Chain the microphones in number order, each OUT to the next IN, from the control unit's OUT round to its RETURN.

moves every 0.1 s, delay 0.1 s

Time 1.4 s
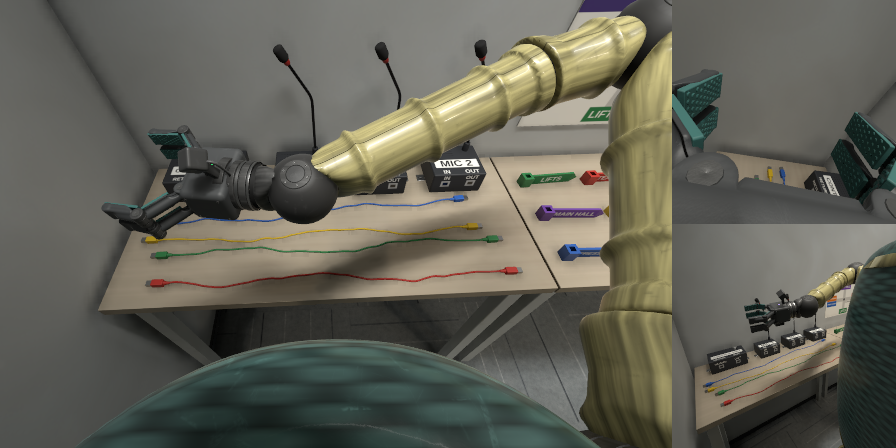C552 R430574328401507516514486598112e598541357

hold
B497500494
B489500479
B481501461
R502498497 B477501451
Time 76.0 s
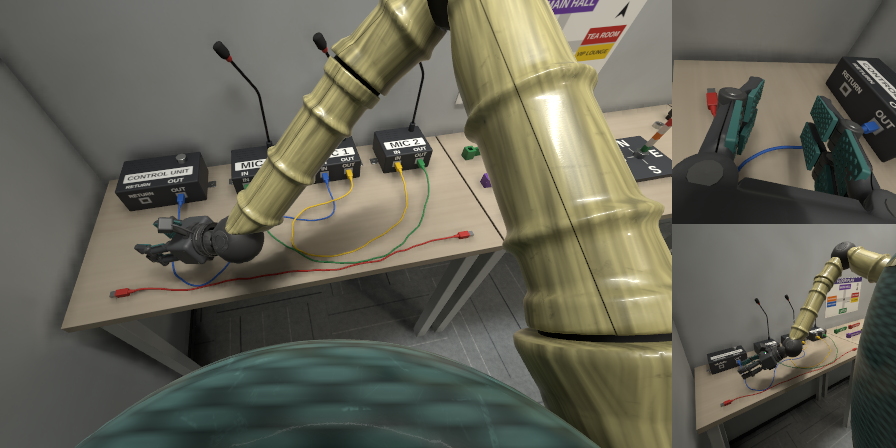C552 R402635341411541518520500598050e533525358

R477507474500480499500e505529512
R477508474500480499500e504534512
R478508477500481499500e505538512
R482508481500484499500e506538511
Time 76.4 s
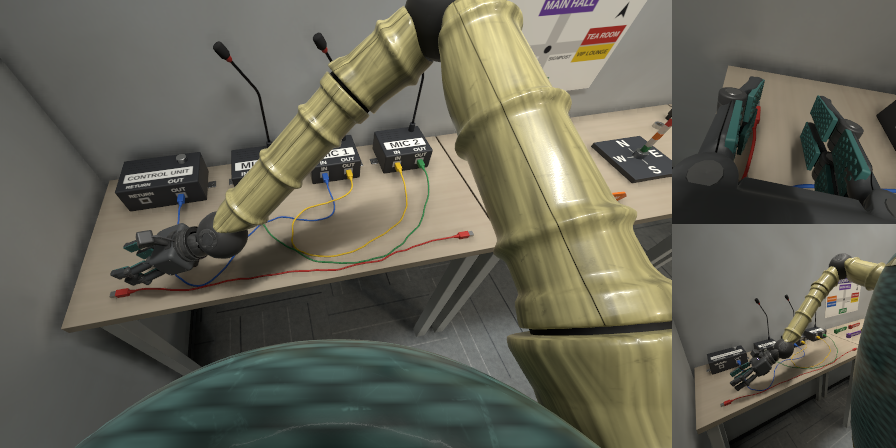C552 R392639329410543493492500600050e533537363

R488505486500488500500e504532508
R492503491499493500500e505521506
R496501496
R499500498500499500500
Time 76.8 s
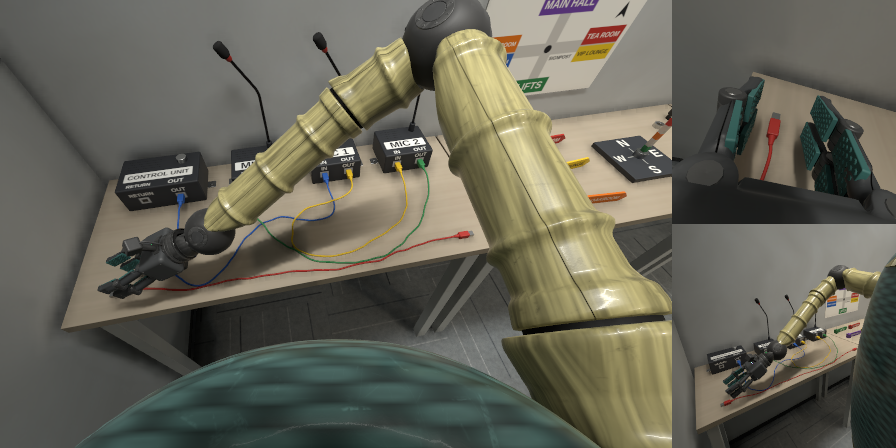C552 R388640325412543482480500598050e534546365

R500500499
hold
R499503500500500500480
R498508500
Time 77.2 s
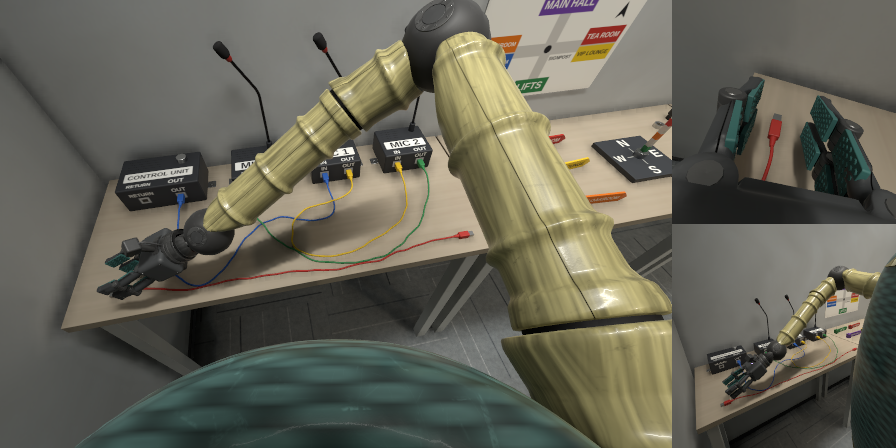C552 R388641325412543482480500598044e534547365

R496515500
R494520500
R492521499
R493516499
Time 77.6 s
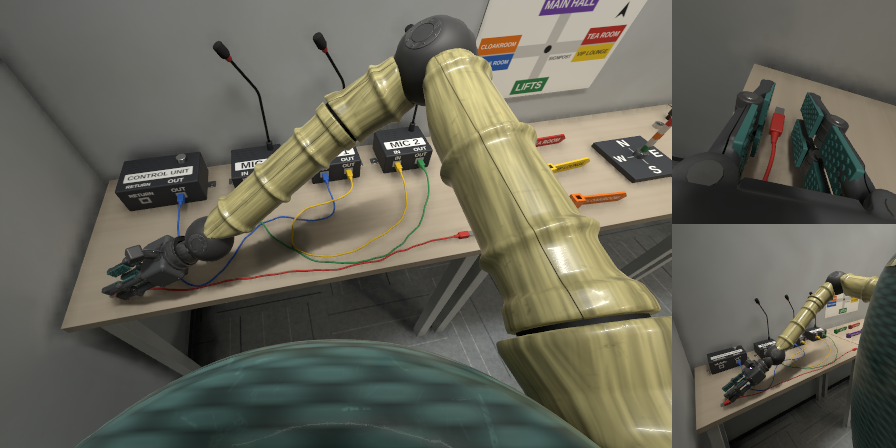C552 R386648325412543482480500598030e531554366

R495510499
hold
R500501499
R500501500500500500470
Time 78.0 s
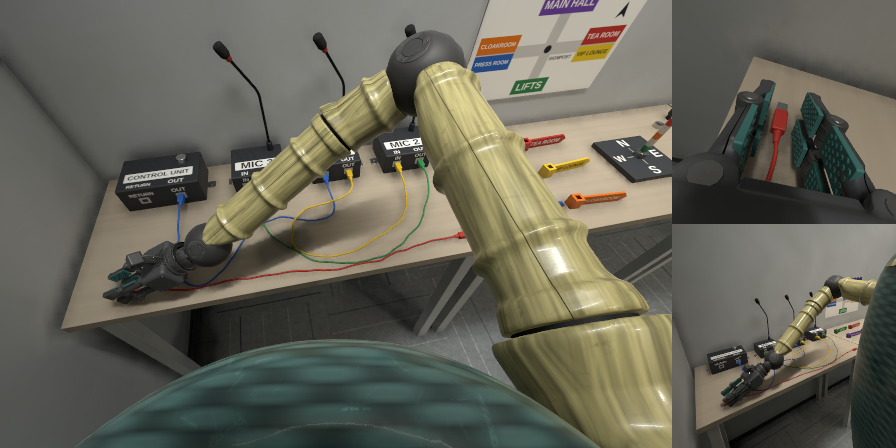C552 R384651325412543482480500598030e530557366

hold
hold
hold
hold
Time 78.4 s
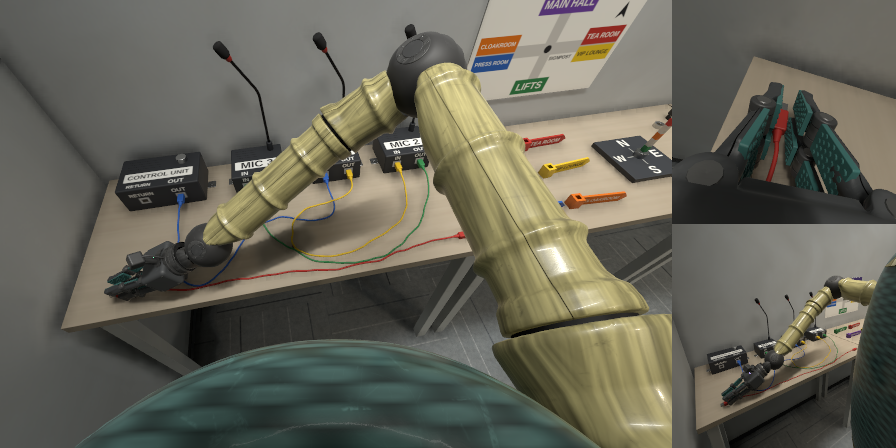C552 R385651325412543482480500598014e530557366

hold
R500497499500501500500
R500490498500503500500
R499483499500506500500e484464491
R499481504500510500500e477452486
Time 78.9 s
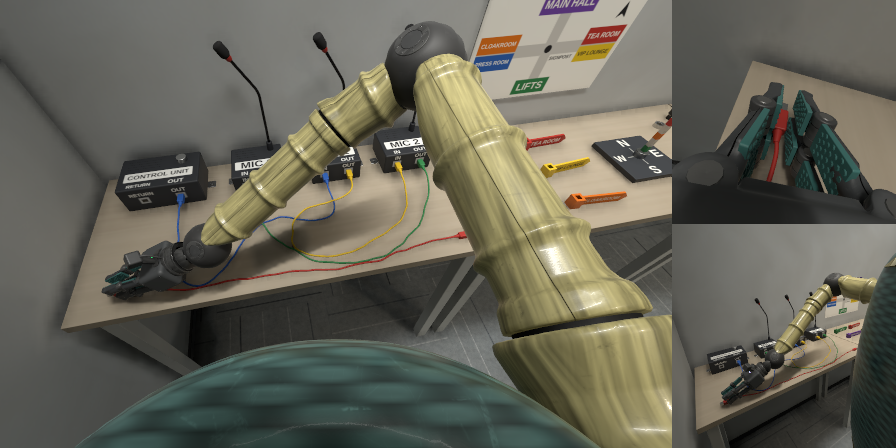C552 R384647324411543486484500599014e527549364

R498483508500515500500e472450482
R498489512500518500500e469456480
R498494514500519500500e470467481
R498494517500519500500e477480486
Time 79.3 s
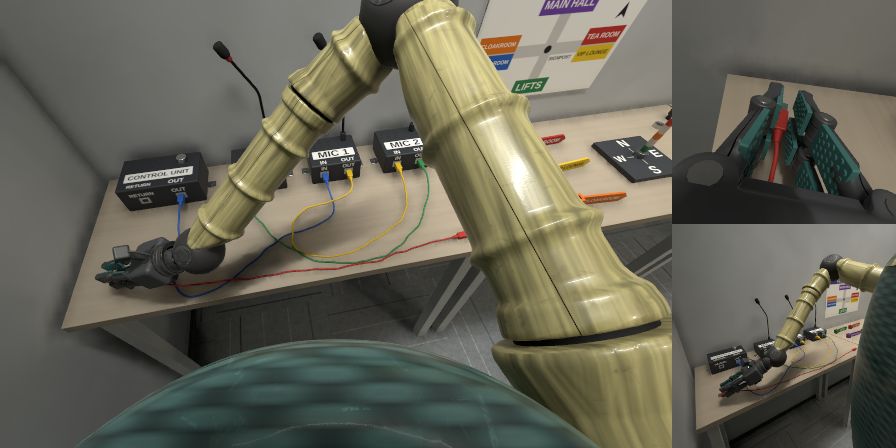C552 R384642329410543507508501600014e516532357

R498495517500519500500e483491491
R498496516501519500500e487499495
R497496516501519500500e489506498
R497496516500519500500e492511501
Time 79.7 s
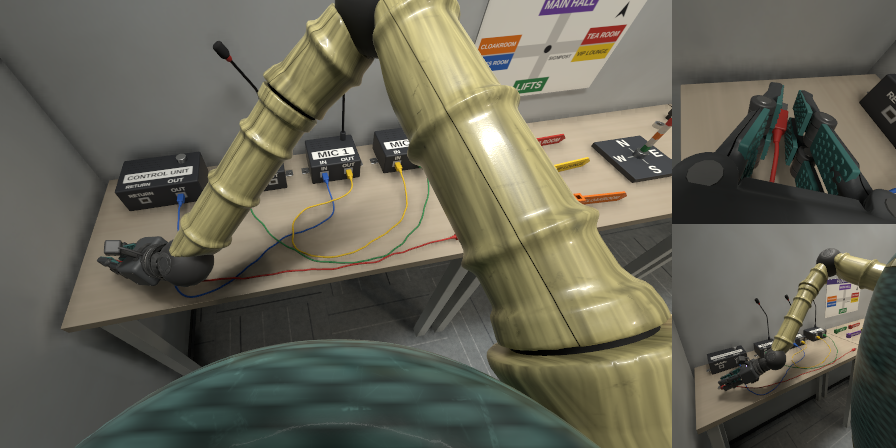C552 R383640336415543531535500594014e510530355

R497497516500519500500e491516502
R498499516500519500500e494522505
R497499516500520500500e494527506
R497499516500520500500e493532506
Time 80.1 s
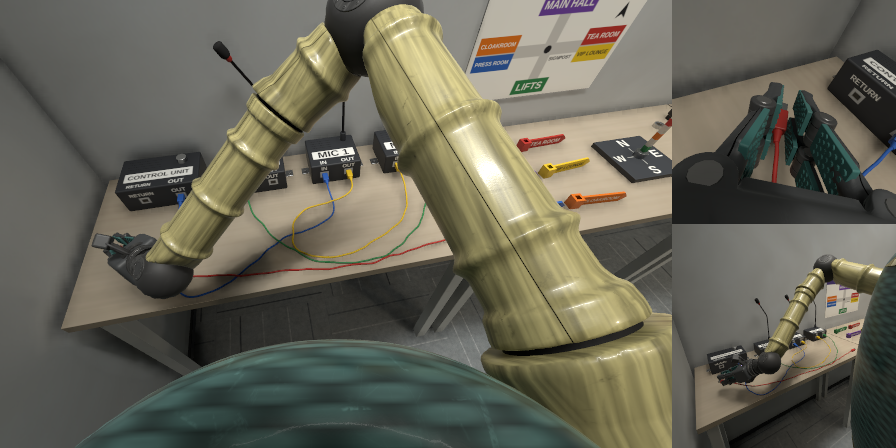C552 R382639343427543554559500581014e508539356

R497500516500519500500e493536506
R497501515500519500500e494538506
R497501516500519500500e492541504
R497501516501519501500e492542503
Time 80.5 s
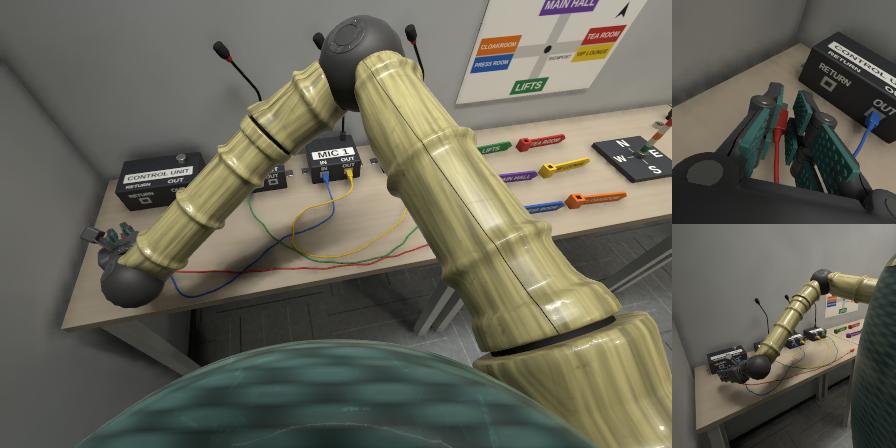C552 R381639350445544571579500561014e505554358

R497501517501519501500e489539500
R497502517500519500500e484534496
R497504517500518500500
R497507518500517500500
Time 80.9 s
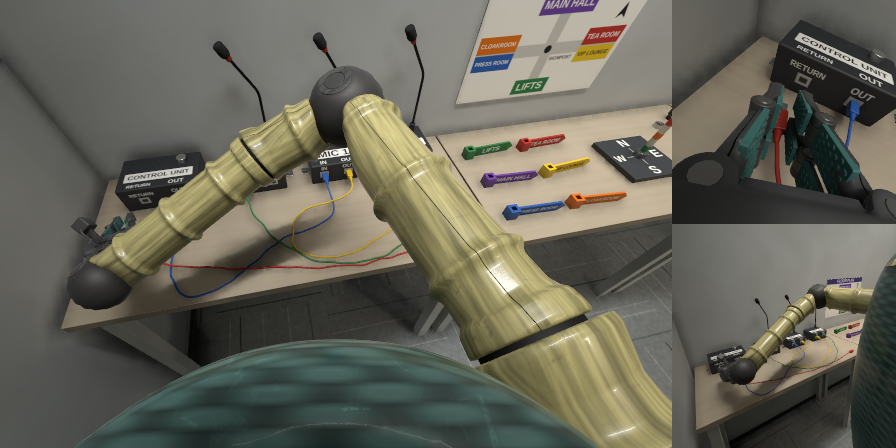C552 R379640358467543584593500537014e499568357

R496508519501515500500
R496508517501510500500e492531496
R498507512500506500500e499527499
R500504506
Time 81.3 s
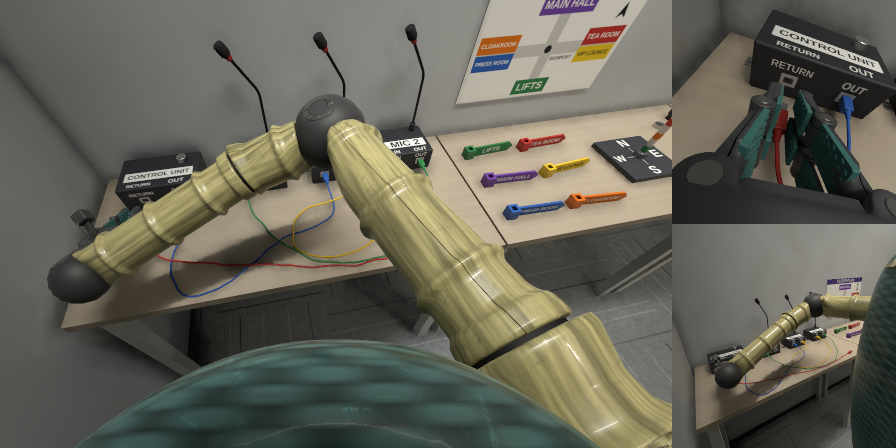C552 R378643365481543588598500521014e495578355

hold
hold
hold
R498500508500501501500
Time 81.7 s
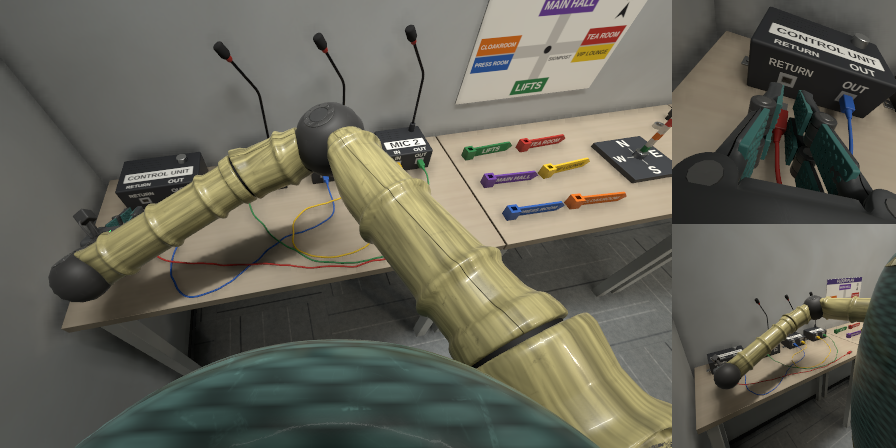C552 R378644365481543588598500521014e495578355

R496499516
R495500520
R496500519500500500500
R497499514
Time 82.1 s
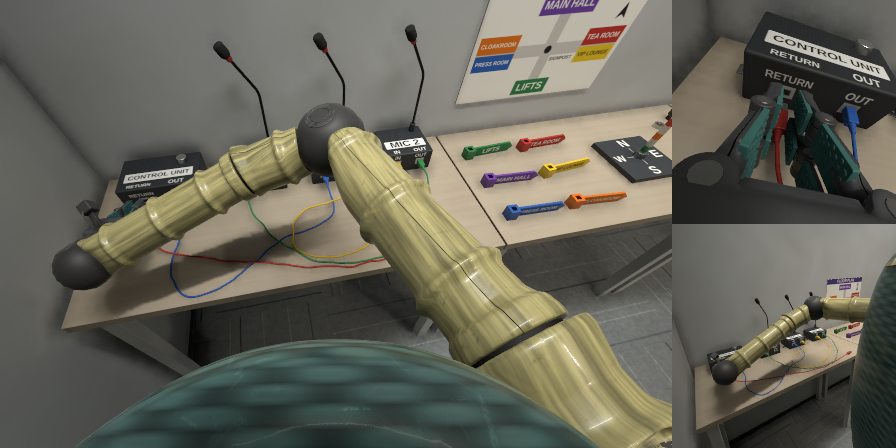C552 R376644373482543588598500520014e495578355

R498499510
R498500508
R499500507501500500500
R499499504505500501500
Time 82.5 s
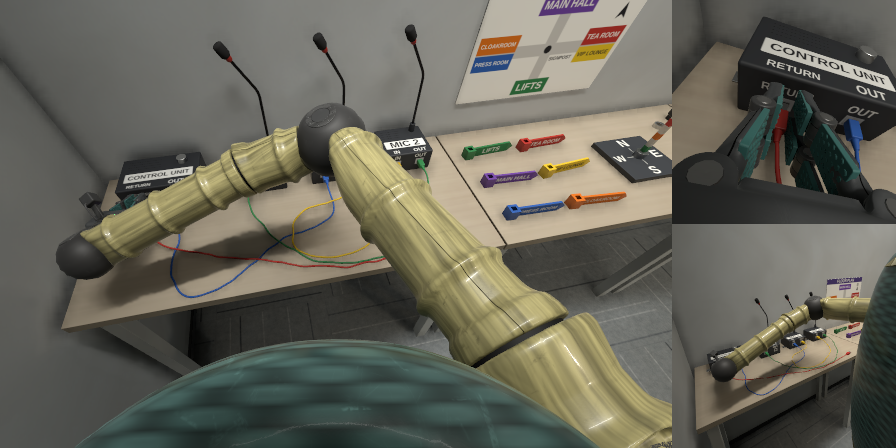C552 R375644376482543589598500520014e496578356

R499499501510500502500e497508498
R500499501513500503500e499520498
R500499502514500503500e501524498
R499498507510500502500e500518498
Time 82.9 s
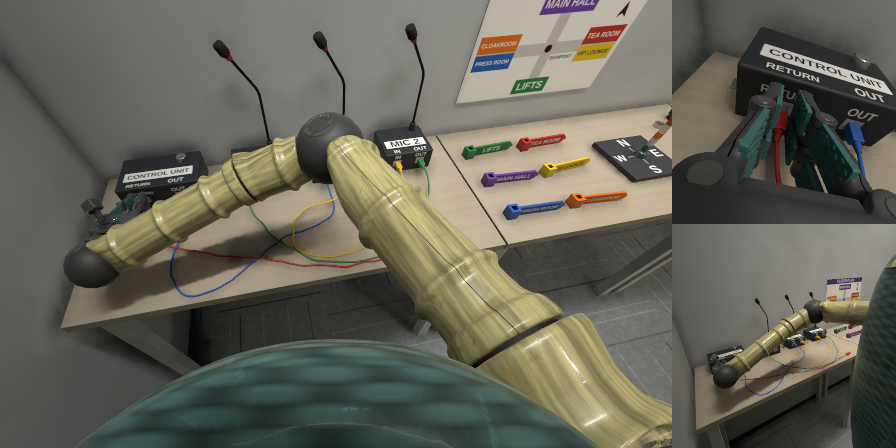C552 R375644377481528594598500520014e495585355

R498499511e501513499
R497499514e502507500
R497499516e503502501
R498499513
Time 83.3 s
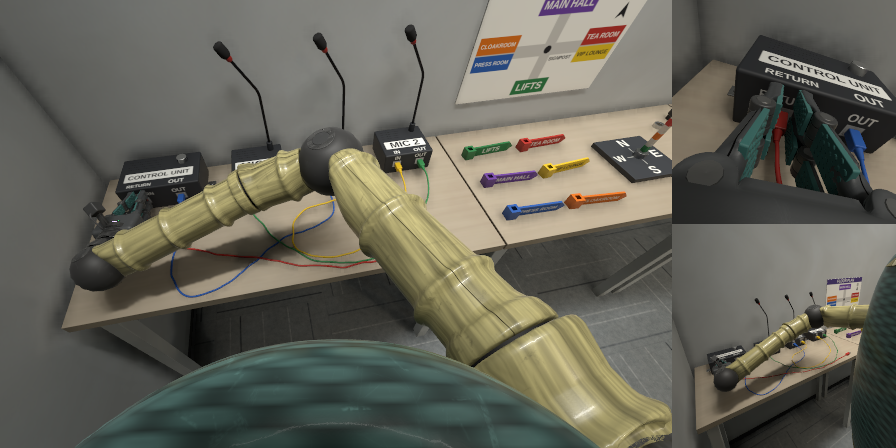C552 R375644379481527594598500520014e495589355

hold
R499500507
R500500503
R501500500
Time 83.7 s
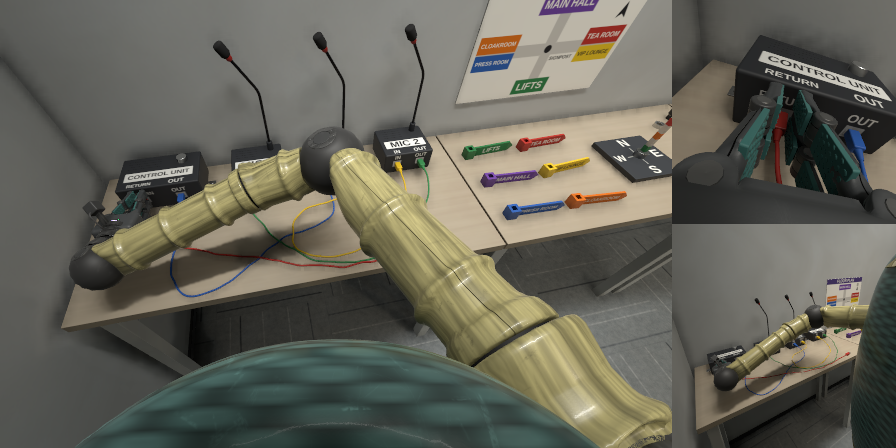C552 R375644378481526595598500520014e496589355

R501500499
hold
R501499499
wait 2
R501499499500501500516
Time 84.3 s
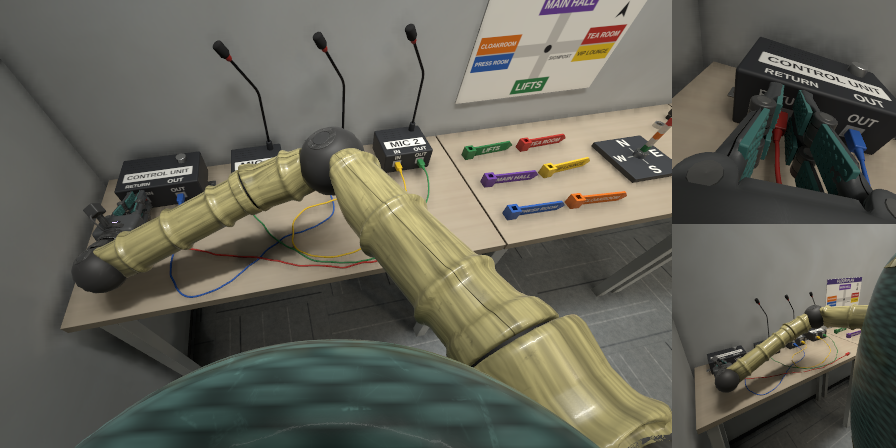C552 R375644378480525595598500520014e496589355

hold
hold
hold
R500497497499500500500
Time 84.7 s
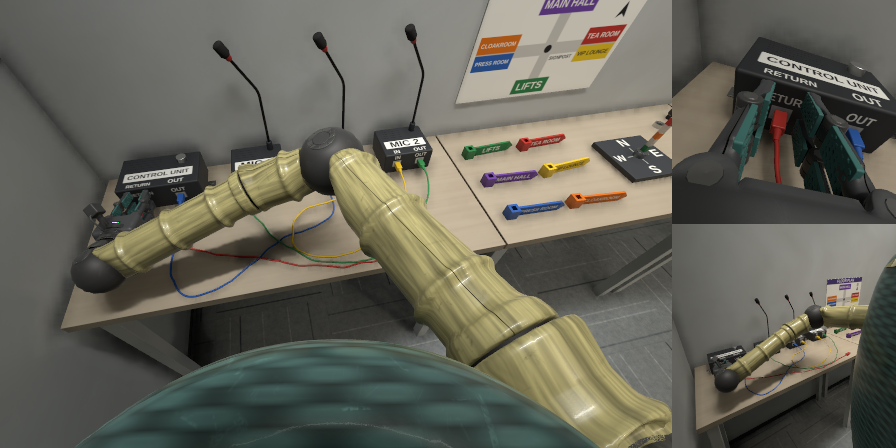C552 R375643378481525595598500520030e496589355

R501490492498500500500
R509485488497501499520
R521483485496503499500
R534484487496507499500
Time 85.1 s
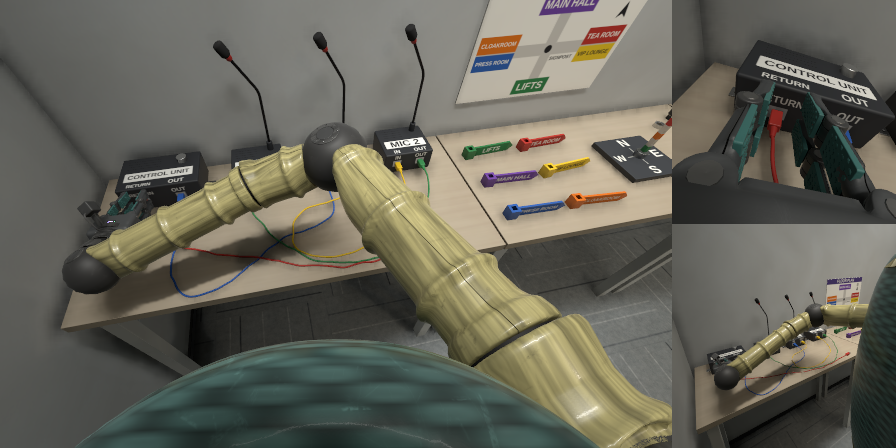C552 R381637372484530594599500517050e499586356

R546489491496510500500
R554492494497511500500
R557494495498512499500
R553494495498512499500
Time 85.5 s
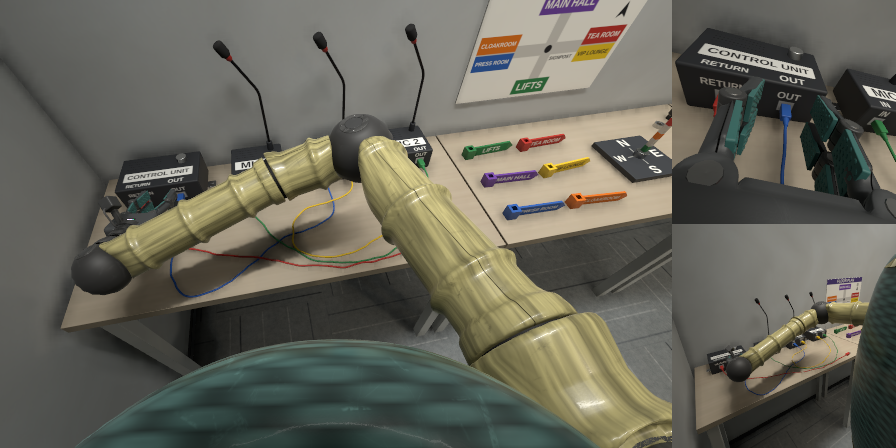C552 R403634369498534594600501502050e511586361

R546496495498511500500e523500507
R541496496498510500500e516476507
R543495496498510500500e509447506
R547495495498511500500
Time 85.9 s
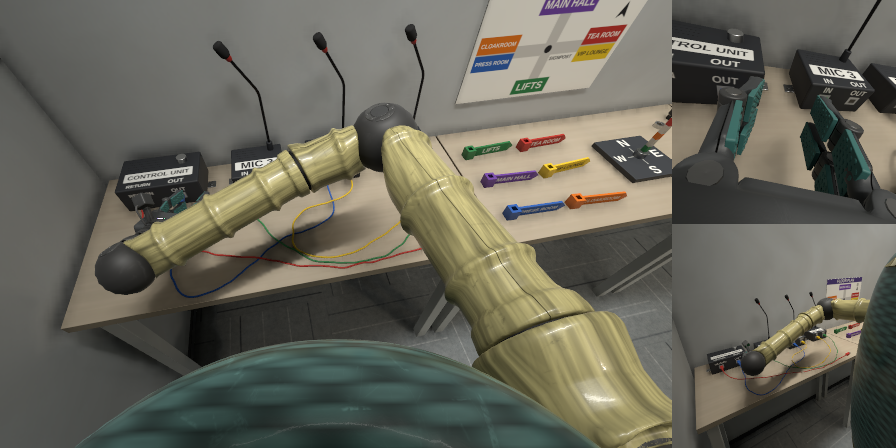C552 R419632368509537593600501490050e519576364

R552495495497512500500e510437501
R556497495497512500500e512440499
R557497494497513500500e515451498
R557500494497513500500e520465499
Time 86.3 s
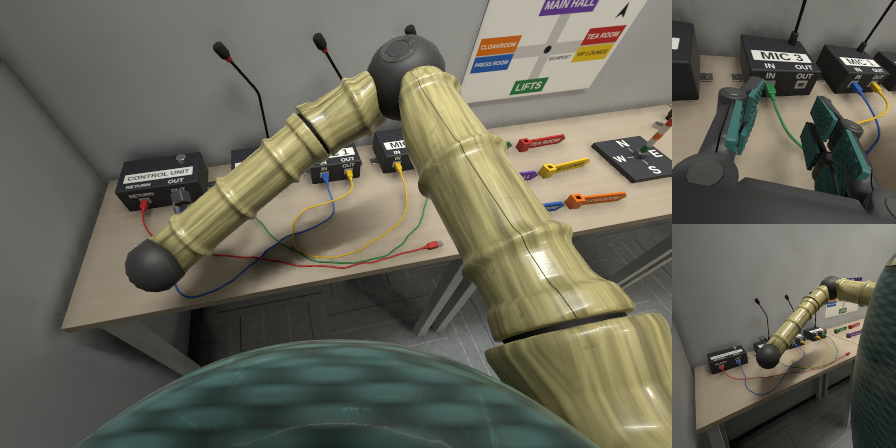C552 R446631365525540588596501472050e525553365

R557500496497513501500e521466498
R556501494497513501500e516458494
R556501494497513501500e511450489
R556502494497512501500e509449486
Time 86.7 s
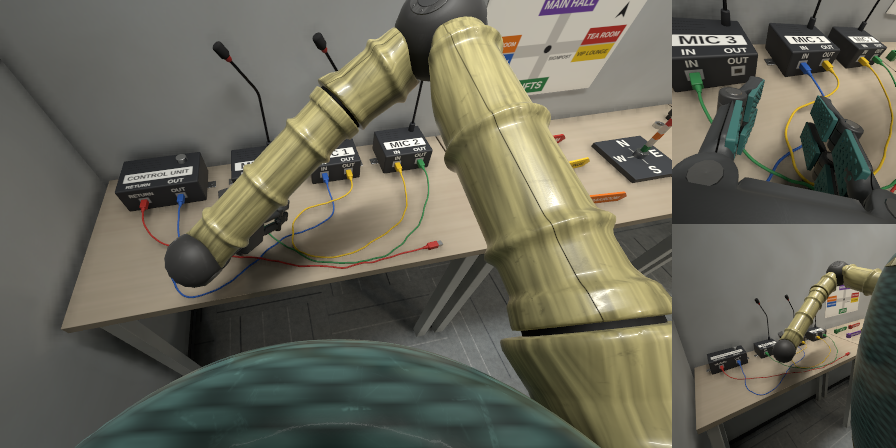C552 R469632363538544581590501457050e532536362

R557503495497512501500e507449483
R557503495496513501500e503450480
R556504494496513501500e510461484
R556504494497513501500e526482495
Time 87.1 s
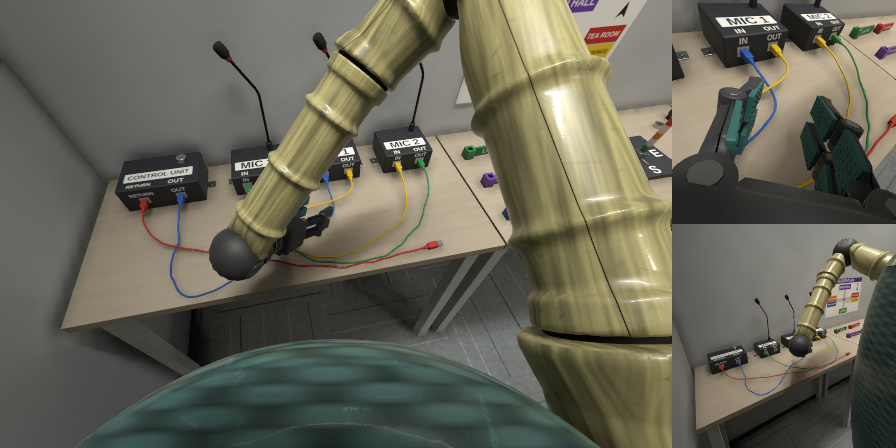C552 R490633361549547573583501444050e535516355

R557506495497513502500e539496502
R558506495498512502500
R557506494498512501500
R555506494498512501500
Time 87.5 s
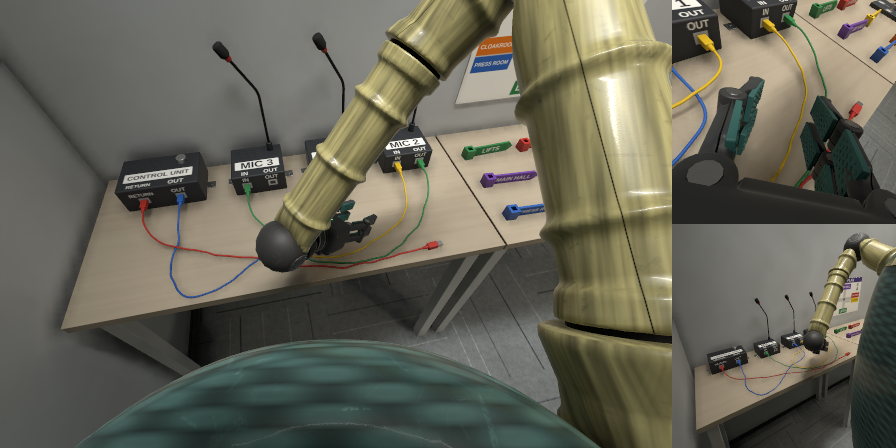C552 R517636359561551561570500429050e553515356

R555507495498512502500
R555508494498512502500e562513500
R553507494498511502500e568522498
R549508495498510502500e565520495
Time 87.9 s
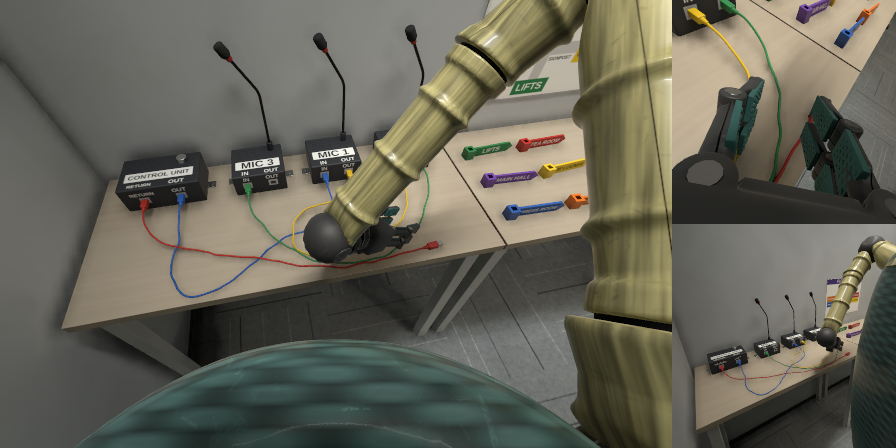C552 R538638356567555550559500420050e578519355

R540506496499508501500e549513493
R527504497499506500500e531507493
R515501498e516503495
R506500499500502500500
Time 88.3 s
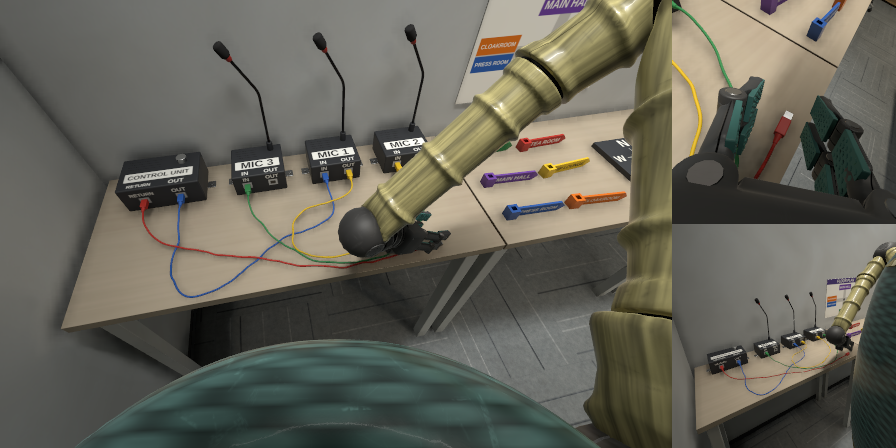C552 R551640355571556543552500415050e593523352

hold
hold
hold
R499505499500502500480e511521504
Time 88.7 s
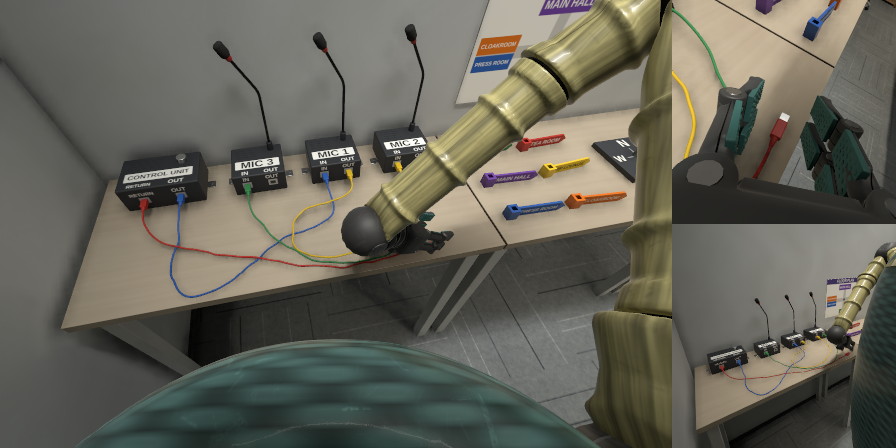C552 R551640355571556542551500414050e594523352

R500511498500504499500e523543508
R504518500500505499500e527553507
R506522501501504499500e524549505
R506519501e515534502
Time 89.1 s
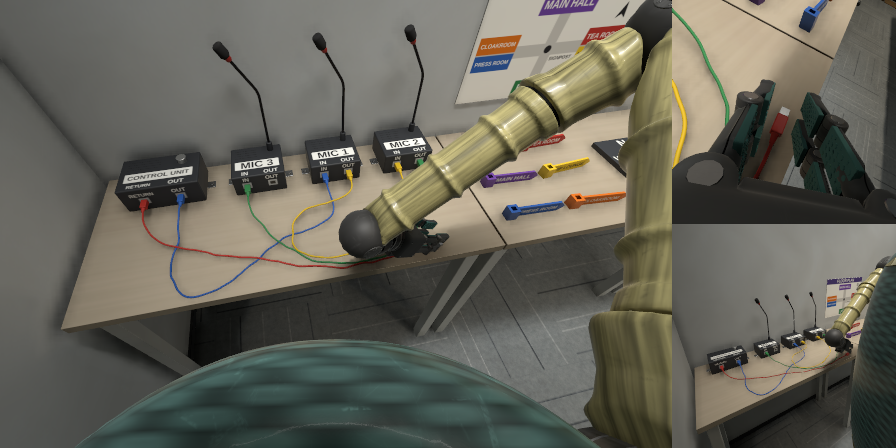C552 R552647355574555538546500411030e604542355

R505513501501501500500e506515501
R502506501e502503501
R500501501500500500500e500501500
R500501501500500500470
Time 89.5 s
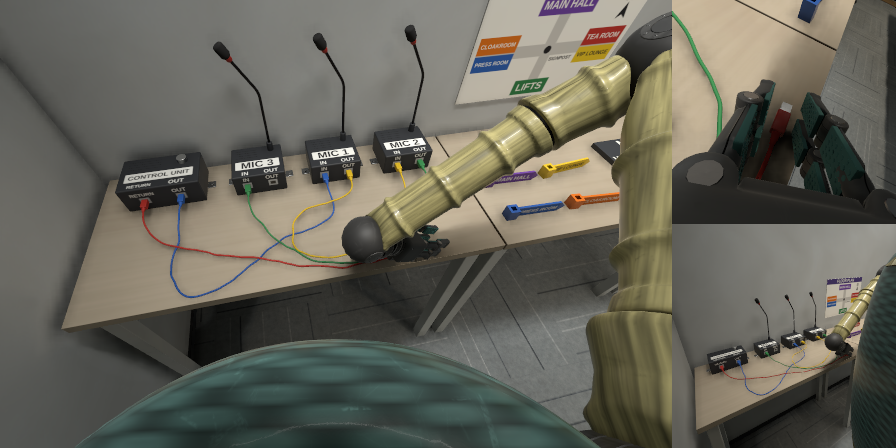C552 R554650356575555537545500411030e605547355

hold
hold
R500501500
R500497500500499500500e498491500
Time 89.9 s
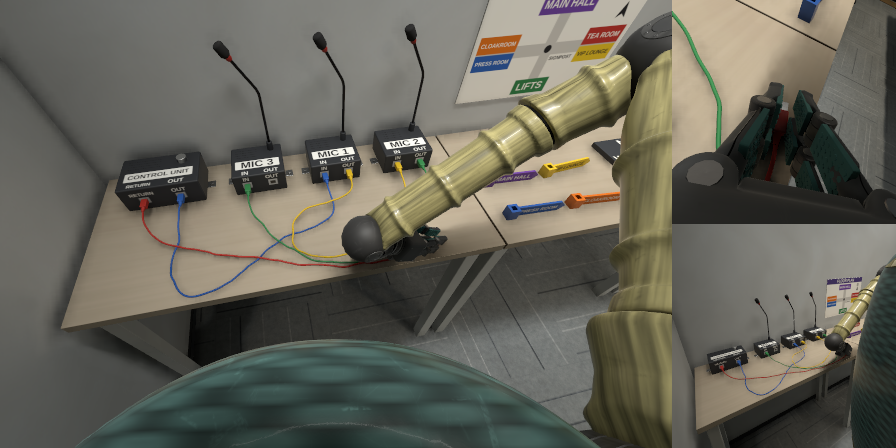C552 R554650355575555537545500410014e605546355

R499489499500498500500e493477499
R493480500500495500500e483463498
R484474501500491500500e473453497
R474475504500487500500e471460498
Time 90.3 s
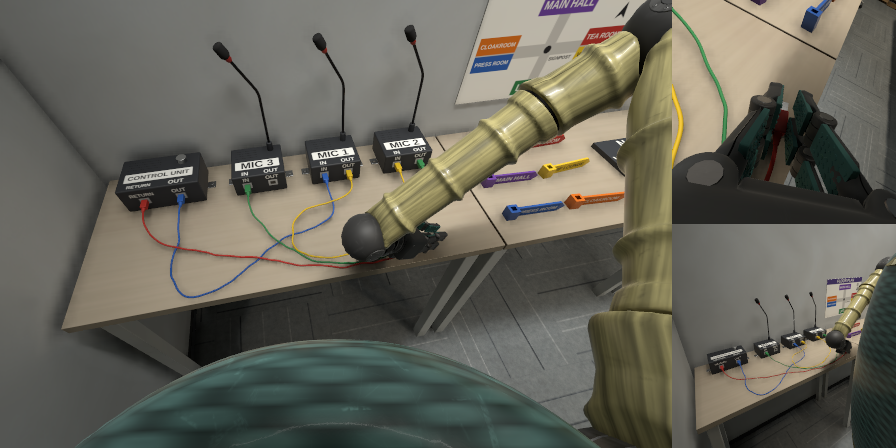C552 R551643356571555543552500414014e598533354

R464482509500484500500e470476502
R459490512500483500500
R457492514500482500500
R456492513500482500500
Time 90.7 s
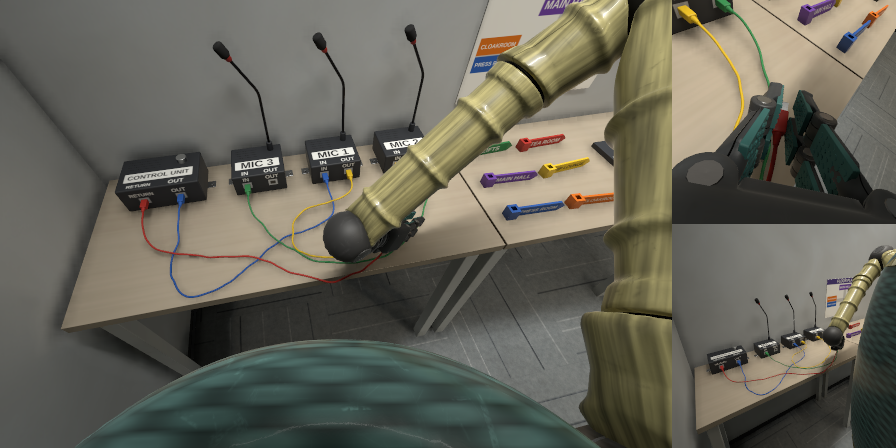C552 R534638360559555559571500429014e585525355

R455493512500481501500
R455496513500481501500
R455497513500481500500
R454498513500481500500
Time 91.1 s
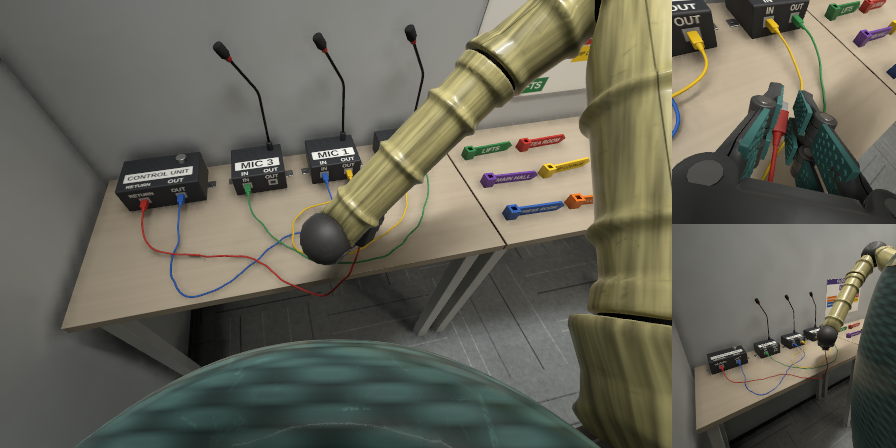C552 R515635366541555573587500451014e573521357

R453500513500481501500e483504503
R453502514500482501500e486506504
R453504514500482501500
R452504513500481500500
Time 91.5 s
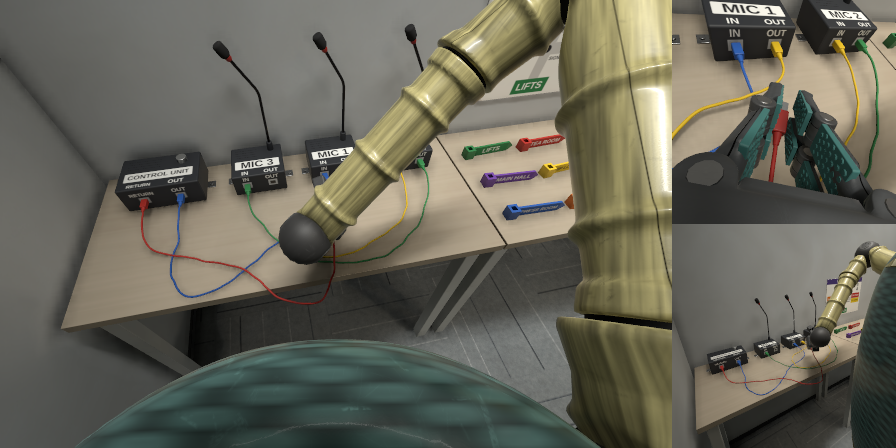C552 R494636371520555581597500476014e565522358

R452505513500481500500
R452506514500481501500e481501501
R452507514500481501500e484502502
R454508514500482501500e485504502
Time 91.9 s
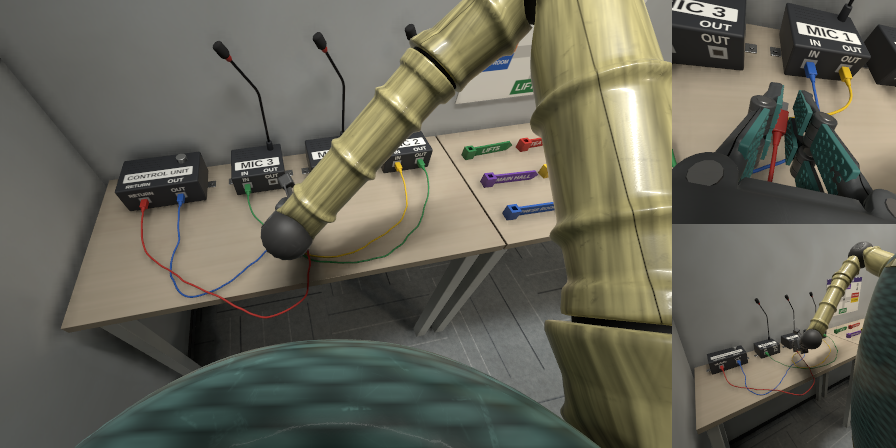C552 R474638377498555583600500503014e556522359

R459511515500485501500
R468511514500488500500
R478509511500492500500
R488506507
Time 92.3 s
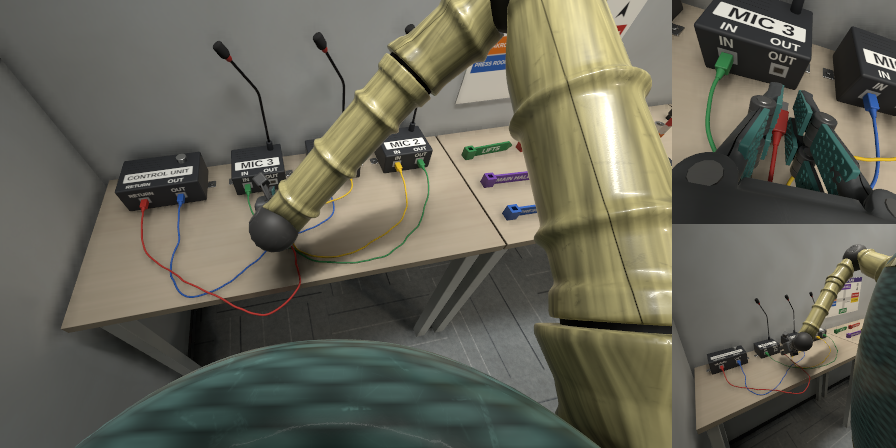C552 R459643383483555582598499520014e551525360

R496503503
hold
hold
R498500509498501500500
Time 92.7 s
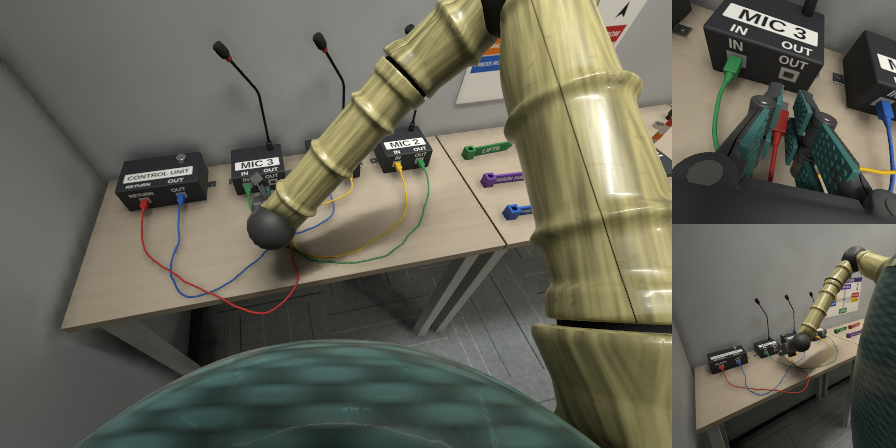C552 R458643383483555582598500521014e550526361

R495500518496501500500
R495500521497501500500
R496499519e499498499
R497500514
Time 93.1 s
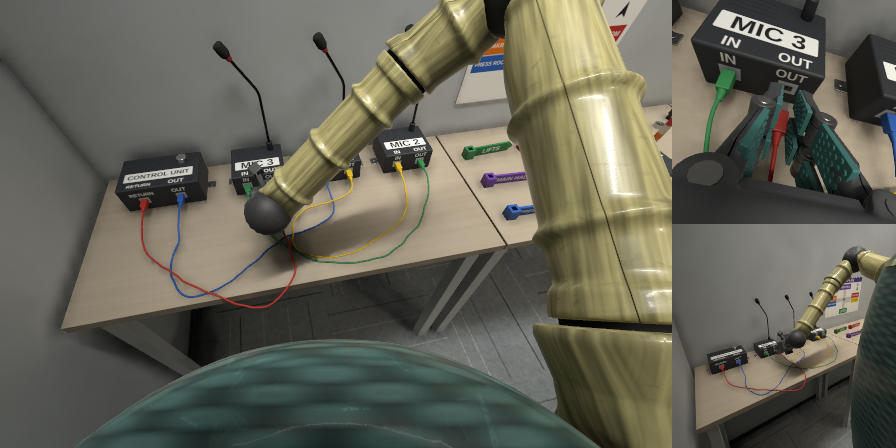C552 R456643392484558580598500519014e551526360

R497500510
R498500507
R499499505501500500500
R500499502506500501500
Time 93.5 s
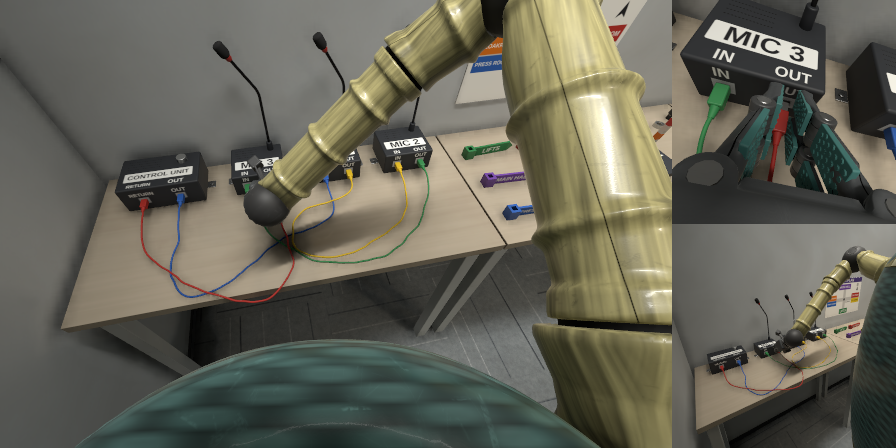C552 R456644395484557581598500519014e551526361

R500499501511500502500
R500499500514500503500
R499498501516500503500
R499497501516500503500
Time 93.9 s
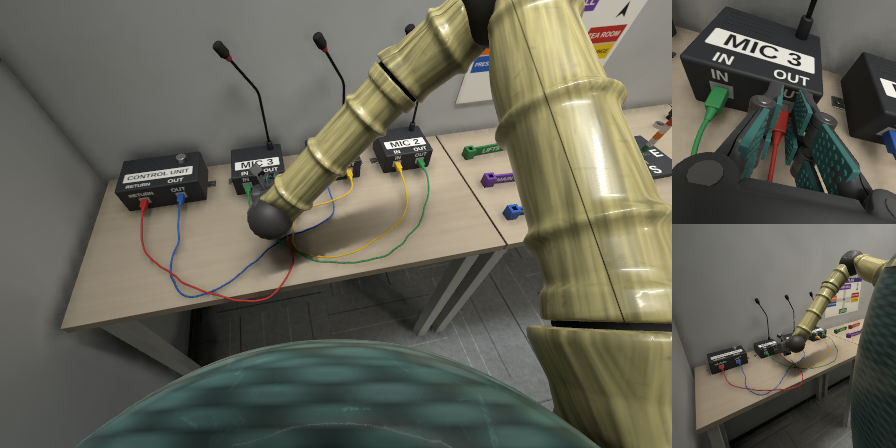C552 R456644395482541590598500520014e547532362

R499497502515500503500
R499498506511500503500e488509502
R498499511
R497498514
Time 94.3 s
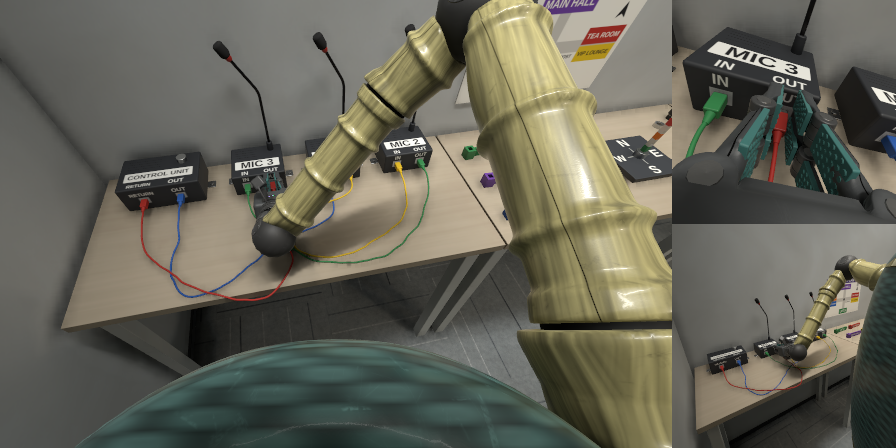C552 R455644396481531593598501520014e543535364

R497498516
R497499514
R497499512
R498500507
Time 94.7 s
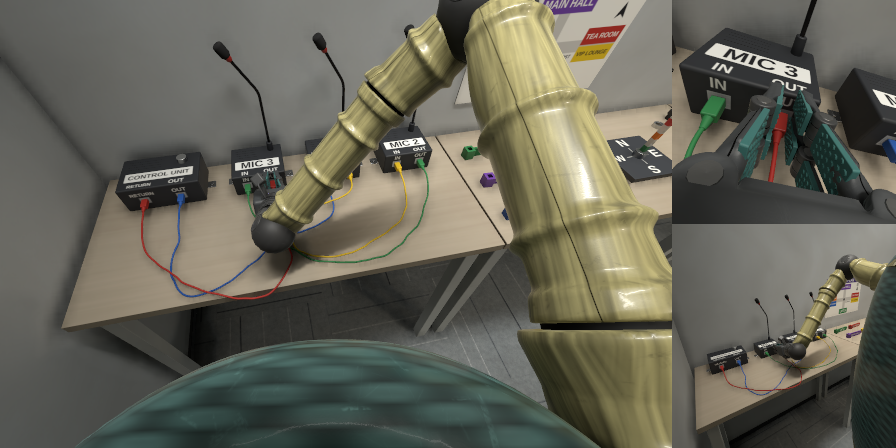C552 R455644397481532593598501520014e543535364

R499500502
R500500500
R500500499
R500499499
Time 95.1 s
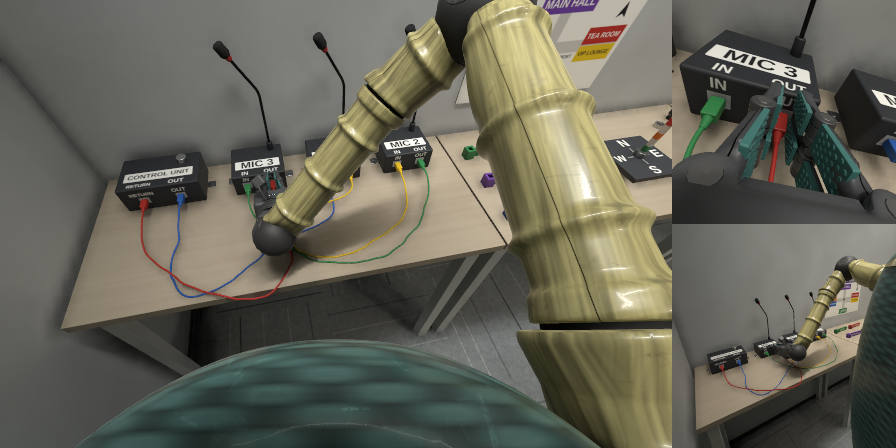C552 R455644396481529594598501520014e543536363

hold
R500499499
hold
R500499499500500500516
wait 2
